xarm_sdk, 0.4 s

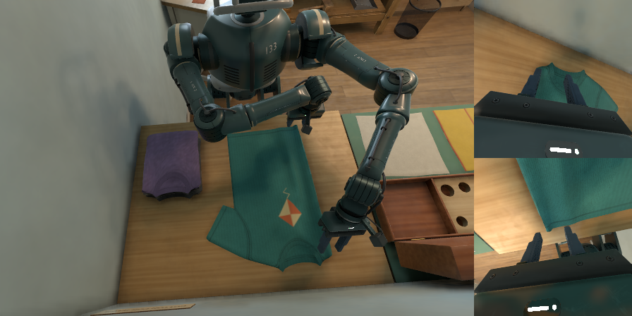R 265 151 874, -17 -3 -98, -1 -100 3, 45. L 688 151 878, 52 -23 -83, -1 -97 26, 45. Base. Camera 711 -88 1566, -43 1 -90, 11 99 -4
right.set_servo_cartesian([264.8, 150.7, 874.0, 178.1, 9.9, -1.1])
right.set_gripper_position(344)
left.set_servo_cartesian([687.7, 151.0, 878.4, 162.6, -30.1, 8.1])
left.set_gripper_position(351)
base.move(0.0, 0.0, 0.0)

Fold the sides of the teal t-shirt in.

right.set_servo_cartesian([264.9, 88.7, 873.1, 178.6, 9.9, -1.0])
right.set_gripper_position(368)
left.set_servo_cartesian([686.5, 87.6, 876.9, 168.5, -32.6, 5.0])
left.set_gripper_position(375)
base.move(-0.2, 0.0, 0.0)
